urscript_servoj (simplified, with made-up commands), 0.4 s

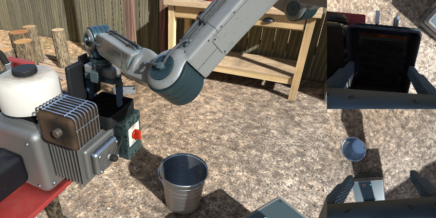R joints 47 0 67 0 -114 0, 724 -239 1084, 0 0 -100, 0 -100 0, 110. L joints 7 43 84 42 -92 -62, 495 562 931, 2 1 -100, -85 -53 -3, 105. Torso joints 930. Camera -335 834 1381, 74 -45 -50, -52 -85 0
right: servoj([0.8227, 0.0004, 1.1700, -0.0007, -1.9917, -0.0004])
right: rq_move(0)
left: servoj([0.1286, 0.7522, 1.4735, 0.7329, -1.6019, -1.0744])
left: rq_move(13)
set_torso([0.930])

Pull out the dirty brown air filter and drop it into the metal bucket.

left: servoj([0.1289, 0.7372, 1.4491, 0.7175, -1.5826, -1.0889])
